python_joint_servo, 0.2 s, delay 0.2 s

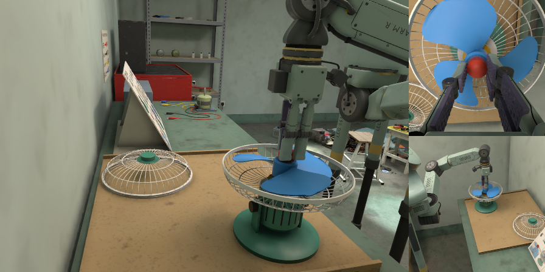R joints -71 105 69 100 70 108 165, 668 146 198, 0 0 -100, 34 94 0, 28. Torso joints 618. Base. Camera 1044 502 380, -46 -82 -33, -88 48 5
arm.servo_j([-1.232, 1.835, 1.196, 1.737, 1.228, 1.883, 2.875])
arm.gripper.move(0.028)
torso.move(0.618)
base.move(0.000, 0.000, 0.000)

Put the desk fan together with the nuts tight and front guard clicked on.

arm.servo_j([-1.232, 1.838, 1.195, 1.739, 1.233, 1.882, 2.872])
arm.gripper.move(0.041)
